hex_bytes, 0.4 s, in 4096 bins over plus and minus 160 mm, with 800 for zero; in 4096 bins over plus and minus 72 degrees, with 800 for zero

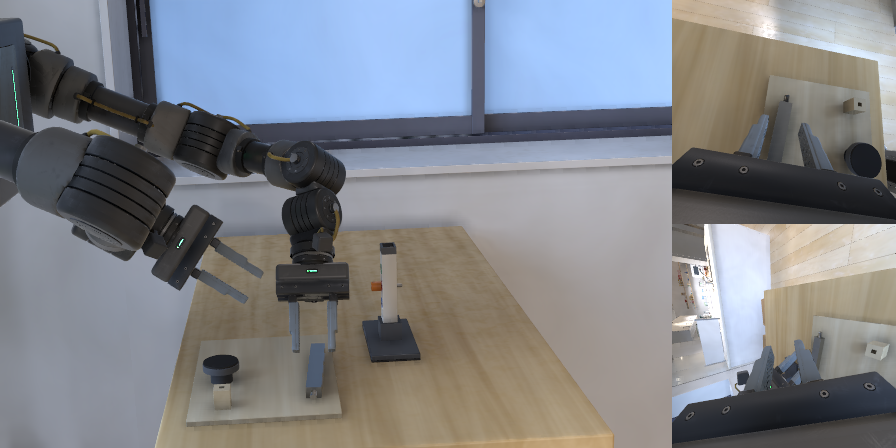R -137 419 1328, 83 56 -5, -55 79 -27, 30. L -51 544 1418, -1 82 -57, -100 0 1, 43. Base. Camera 1367, -1 25 97, 100 3 0

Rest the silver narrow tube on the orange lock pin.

800800800800800800BAD7CE80098A7F780080B9CD800800800
